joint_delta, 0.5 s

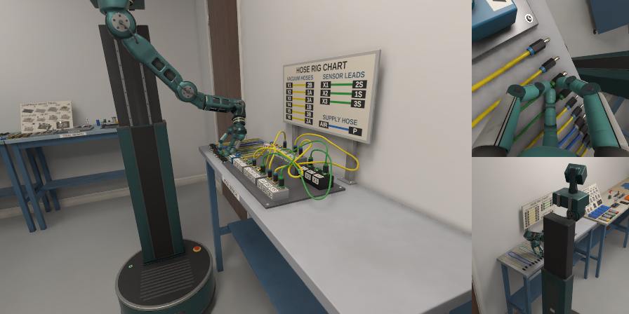R joints -93 34 44 -34 -90 -124, 115 368 897, 1 -55 -83, -86 -43 27, 9, tips 0 -9 152, 18 10 153, -8 5 152. Torso joints 828. Base. Camera 1209 68 1230, -91 29 -30, 32 94 -6

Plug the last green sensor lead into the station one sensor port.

R500478556504471481491t500505498i491495496m507496496 B500500500
